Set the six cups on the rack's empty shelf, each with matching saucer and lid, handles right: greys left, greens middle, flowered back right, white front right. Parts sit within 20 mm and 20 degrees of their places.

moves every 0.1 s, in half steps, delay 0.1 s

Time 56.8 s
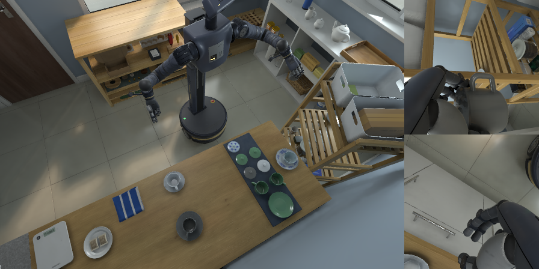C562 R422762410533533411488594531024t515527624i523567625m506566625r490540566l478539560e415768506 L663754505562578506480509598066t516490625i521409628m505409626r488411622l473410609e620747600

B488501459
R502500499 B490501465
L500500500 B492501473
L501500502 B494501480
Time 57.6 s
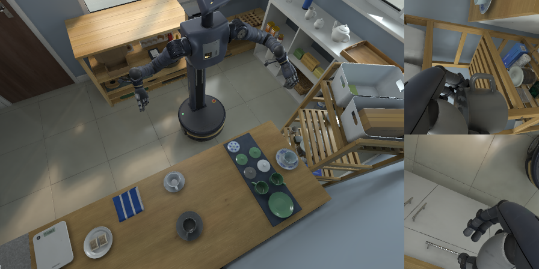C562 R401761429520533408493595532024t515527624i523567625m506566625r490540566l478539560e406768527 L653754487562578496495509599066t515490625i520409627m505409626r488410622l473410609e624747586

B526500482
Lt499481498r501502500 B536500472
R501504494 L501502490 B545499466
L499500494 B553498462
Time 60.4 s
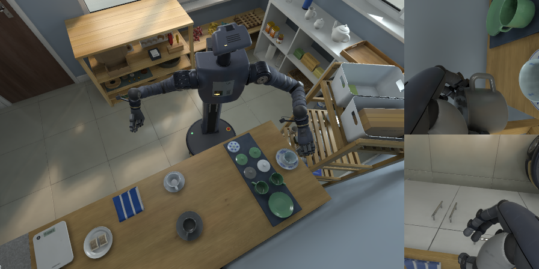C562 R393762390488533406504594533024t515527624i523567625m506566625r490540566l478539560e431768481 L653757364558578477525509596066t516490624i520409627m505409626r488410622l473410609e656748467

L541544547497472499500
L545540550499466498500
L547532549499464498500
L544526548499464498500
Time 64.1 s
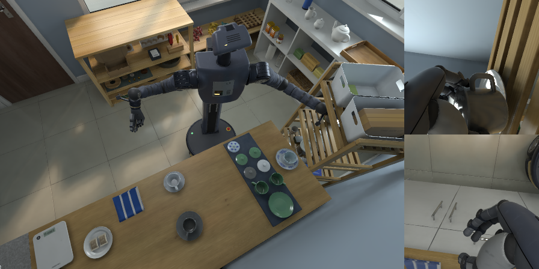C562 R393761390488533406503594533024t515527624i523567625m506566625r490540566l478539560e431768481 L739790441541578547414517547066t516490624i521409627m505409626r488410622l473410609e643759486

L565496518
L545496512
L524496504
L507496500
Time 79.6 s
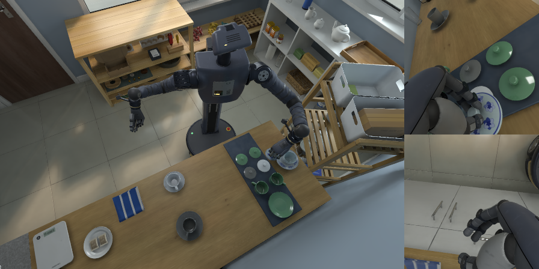C562 R393762390488533406503594533024t515527624i523567625m506566625r490540566l478539560e431768481 L614771359500600500583500556008t515466624i522446626m503441626r488449621l472447609e651752441

L597492466502490499500
L590492467499490498500
L571492475499494498500
L549492484499496498500
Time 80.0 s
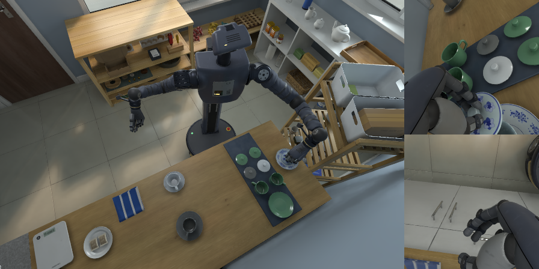C562 R393762390488533406504594533024t515527624i523567625m506566625r490540566l478539560e431768481 L633770352500600500579500561008t515466624i522446626m503441626r488449621l472447609e653748438

L524496492
hold
hold
hold
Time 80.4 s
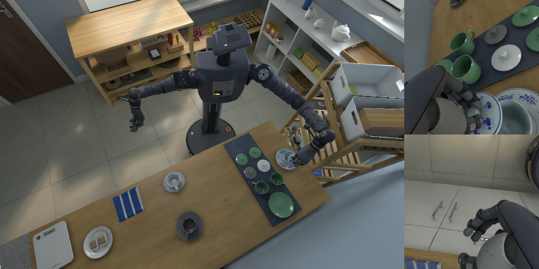C562 R393762390488533406504594533024t515527624i523567625m506566625r490540566l478539560e431768481 L640769350501600500578500563008t515466624i522446626m503441626r488449621l472447609e653747436

L497506511
L499514524
L501522535
L500528538499500503500
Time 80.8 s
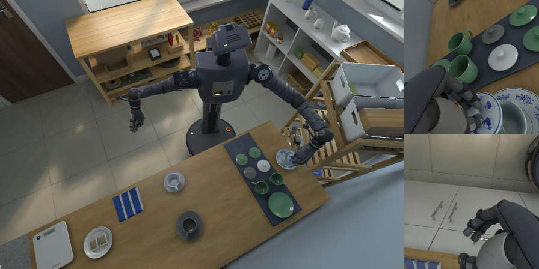C562 R393762390488533406504594533024t515527624i523567625m506566625r490540566l478539560e431768481 L640771353501600500578499563008t515466624i522446626m503441626r488449621l472447609e654748441

L499532529
L500530514i499506498m501508496
L500522504
L500516500
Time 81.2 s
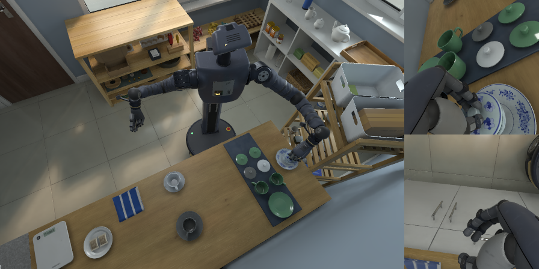C562 R393761390488533406504594533024t515527624i523567625m506566625r490540566l478539560e431768481 L640777359500600500578500562008t515466624i522446626m503441626r488449621l472447609e654749446

hold
hold
hold
L502500499
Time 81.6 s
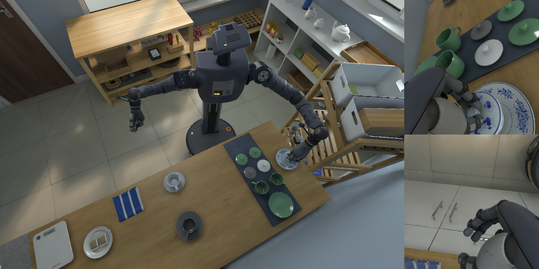C562 R393762390488533406504594533024t515527624i523567625m506566625r490540566l478539560e431768481 L640778359500600499578501563008t515466624i521446626m504441625r488449621l472447609e654750447

hold
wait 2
L500500500
hold
hold
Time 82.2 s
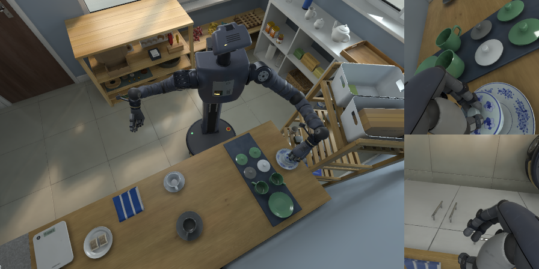C562 R393762390488533406504594533024t515527624i523567625m506566625r490540566l478539560e431768481 L640778359500600500578500562008t515466624i521446626m504441625r488449621l472447609e654750446

hold
Li499505498
Lt500494498i500502499m500504498
Lt500501500i500499500m500499500
Lt500502500i500498500m500498500r500498500l500498500
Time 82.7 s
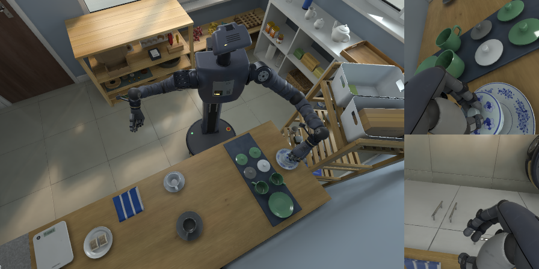C562 R393762390488533406504594533024t515527624i523567625m506566625r490540566l478539560e431768481 L640778358500600500578500562008t515467624i521446626m503441625r488449621l472447609e654750446

Lt500503500i500497500m500497500r500496500l500496500
Lt500503500i500496500m500497500r500495500l500495500
Lt500507500i500487500m500492500r500489500l500488500
Lt500515500i500482500m500485500r500479500l500477500
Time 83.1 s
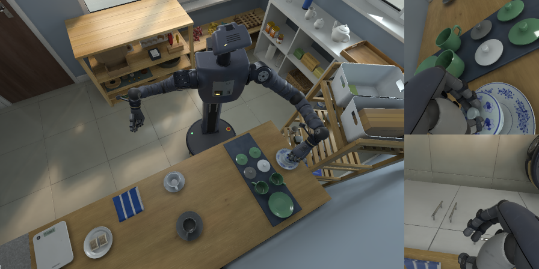C562 R393762390488533406504594533024t515527624i523567625m506566625r490540566l478539560e431768481 L640778358500600500578500562016t515470624i521442626m503437625r488445621l472443609e654750446

Lt500521500i500476500m500478500r500476501l501477501
Lt500525500i500474500m501475500r500474501l499476499
Lt500524500i500473499m501477500r500472500l499477495
Lt500518499i500481499m500480500r500477500l501483494
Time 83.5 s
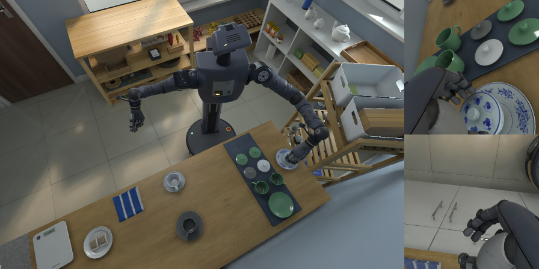C562 R393762390488533406504594533024t515527624i523567625m506566625r490540566l478539560e431768481 L640778358500600500578500562077t515499625i521407626m504407626r488410623l471409609e654750446

Lt500512498r500484499l501489495
Li500495499l500494497
hold
Lt500501500
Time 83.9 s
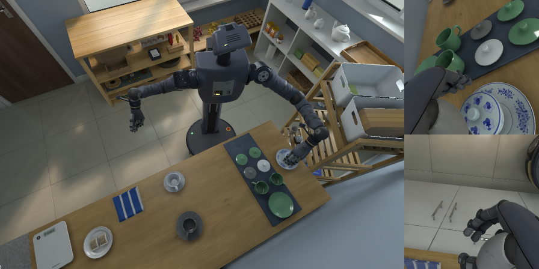C562 R393762390488533406504594533024t515527624i523567625m506566625r490540566l478539560e431768481 L640778358500600500578500562096t515511623i522396625m504395626r488395622l472398603e654750446

hold
hold
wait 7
L500496500
L498492501
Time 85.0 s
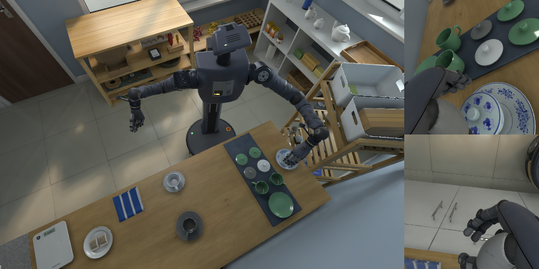C562 R393762390488533406504594533024t515527624i523567625m506566625r490540566l478539560e431768481 L640778358500600500578500562096t515511623i522395624m504395626r488394622l472397603e654750446

L498484501497500499500
L499476503493500497500
L501478502485498495500
L501486502477498493500
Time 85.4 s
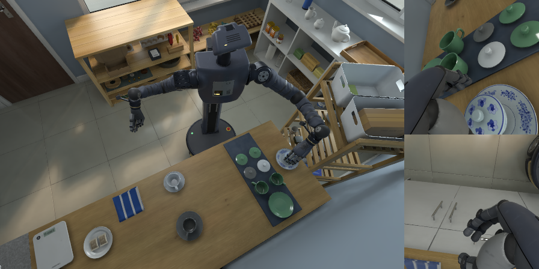C562 R393762390488533406504594533024t515527624i523567625m506566625r490540566l478539560e431768481 L640774359501600496578502563096t515511623i522395624m504395626r488394622l472397603e655749447

L502492503477500493500
L502494503482500494500
L500496500489500497500
hold
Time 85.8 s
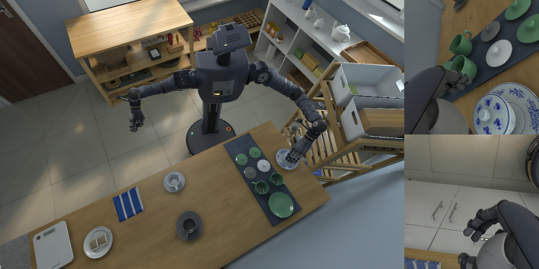C562 R393762390488533406504594533024t515527624i523567625m506566625r490540566l478539560e431768481 L640772359506598481578507562096t515511623i522395624m504395626r488394622l472397603e655749455

hold
hold
L499512503495498496500
L498524504488498491500
L495536508482498486500
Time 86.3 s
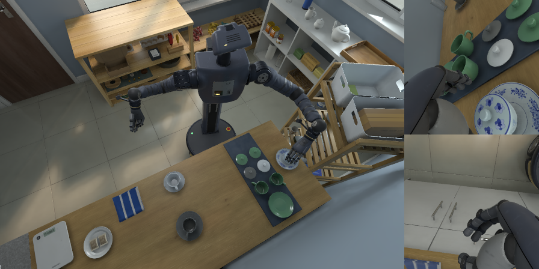C562 R393762390488533406504594533024t515527624i523567625m506566625r490540566l478539560e431768481 L640773358507597478578508563096t515511623i522395624m504395626r488394622l472397603e655750457

L495544508477498481500
L496546505478498483500
L498542504483498487500
L502532499490498492500
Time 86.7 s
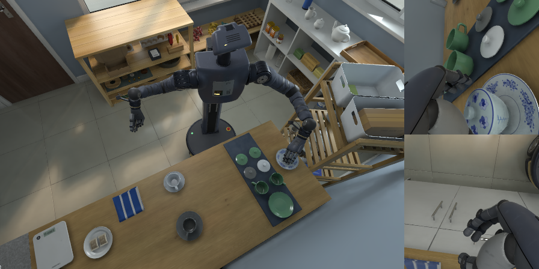C562 R393762390488533406504594533024t515527624i523567625m506566625r490540566l478539560e431768481 L640782359519591464578509562096t515511623i522395624m504395626r488394622l472397603e651756466

L502522496
L501512497
hold
hold
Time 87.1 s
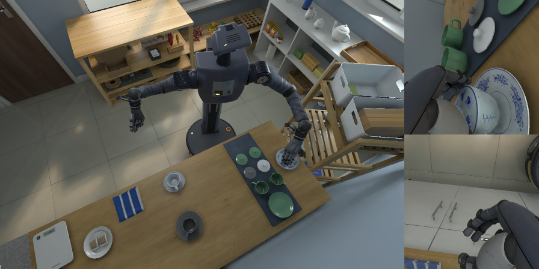C562 R393762390488533406504594533024t515527624i523567625m506566625r490540566l478539560e431768481 L640787359522589460577509563096t515511623i522395624m504395626r488394622l472397603e649758468

L500500500t500493501i499507501m500503500r500503500l501503502
Lt500492501i499508501m500504500r500504500
Lt500493501i500507501m500504500r500504500l500503502
Lt500495500i500505500m500504500r500504500l500502501
Lt500495500i500505500m500504500r500504500l500503501
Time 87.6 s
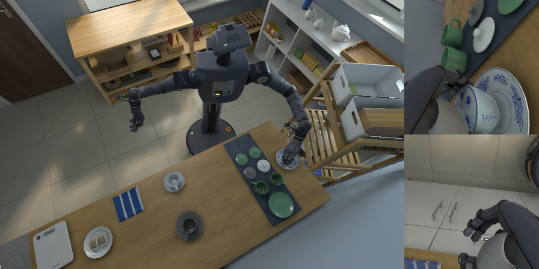C562 R393762390488533406504594533024t515527624i523567625m506566625r490540566l478539560e431768481 L640787359522589460577509563088t515504624i521403625m504399626r488398622l472400604e649758468

Lm500504500r500504500l500504502
Lt500496500i500504500m500504500r500504500l500505502
Lt500495500i500505500m500505500r500504500l500505502
Lm500505500r500504500
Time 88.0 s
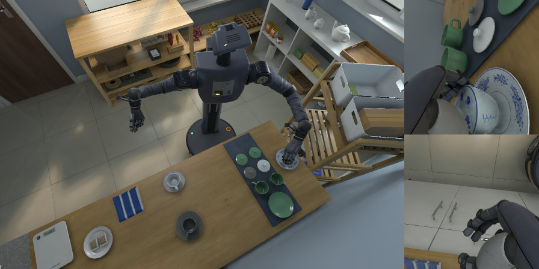C562 R393762390488533406504594533024t515527624i523567625m506566625r490540566l478539560e431768481 L640787359522589460577509563077t515499624i521408625m504403626r488403622l472406607e649758468

Lt500496500i500504500m500505500r500504500l500508501
Lt500496500i500499500m500505500r500504500l500506501
Lt500501500i500499500m500505500r500504500l500505500
Lt500499500i500501500m500500499r500506500l500499500
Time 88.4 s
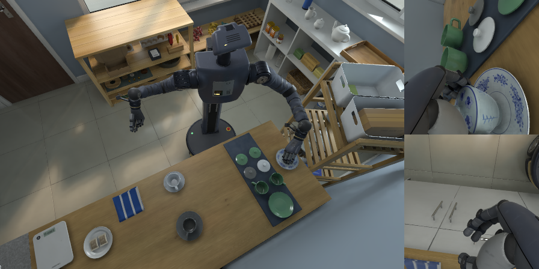C562 R393762390488533406504594533024t515527624i523567625m506566625r490540566l478539560e431768481 L640787359522589460577509563069t515494624i521412625m504409626r488408622l473415609e649758468

Lt500491500i500505500m500501500r500507500
Lt501481499i500510500m500503500r500501500
Lt501476498i500511500m500506500r500501500
Lt500478498r500502500
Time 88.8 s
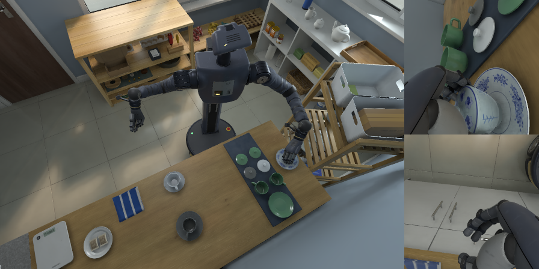C562 R393762390488533406504594533024t515527624i523567625m506566625r490540566l478539560e431768481 L640787359522589460577509563067t516493624i521413625m504410625r487411622l473414609e649758468

Lt500478498i499514499m500508499l500502500
hold
Lr501503500
Li500513500
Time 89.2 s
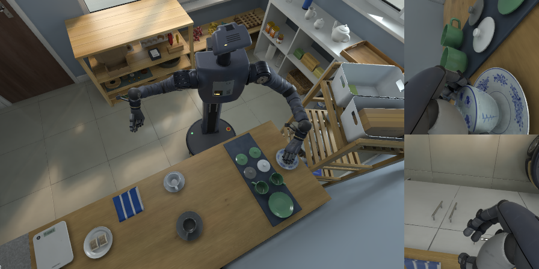C562 R393762390488533406504594533024t515527624i523567625m506566625r490540566l478539560e431768481 L640787359522589460577509563065t516492624i521413625m504410625r487411622l473416609e649758468

R501500497 L500496500
R505500478500502500500 L500482500
R512500450500506500500 L500466500
R519502420500510500500 L500446500
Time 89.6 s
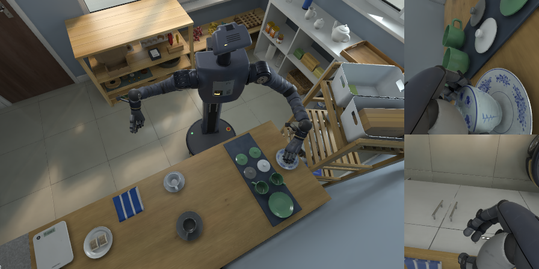C562 R395762385486533407504594533024t515527624i523567625m506566625r490540566l478539560e429768478 L640784359522589460577509563065t516492624i521413626m504410625r488411622l473416609e650757468

R522502399500514500500 L500434500
R524502391499514498500 L500440500499500498500
R525502395499514498500 L500458500
R521500416500510500500 L500478500t499478497i499513499
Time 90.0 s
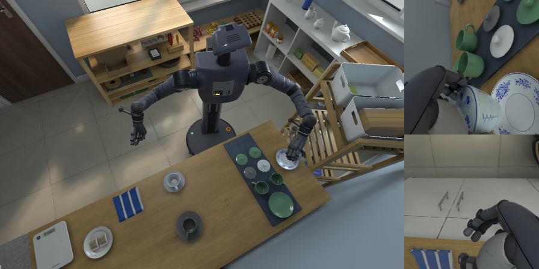C562 R399762362477533408508595532024t515527624i523567625m506566625r490540566l478539560e418767460 L640772359523589460577508563065t516492624i521413626m504410625r488411622l473416609e653752466

R516498438500508500500 L500492500
R509500469
R502500492
hold
